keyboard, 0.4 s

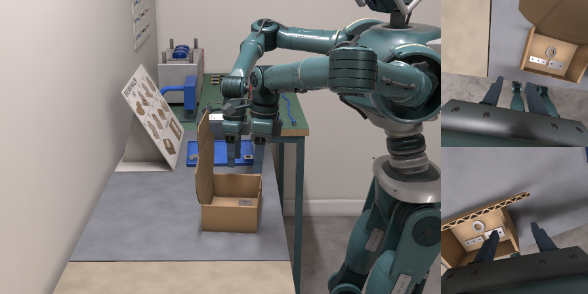R 29 613 1616, -1 100 0, 24 1 97, 64. L 82 527 1351, -9 100 1, 11 0 99, 45. Base. Camera 727, -1 34 94, 100 2 0

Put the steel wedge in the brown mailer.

R> a6 f1 w110 e7 z5
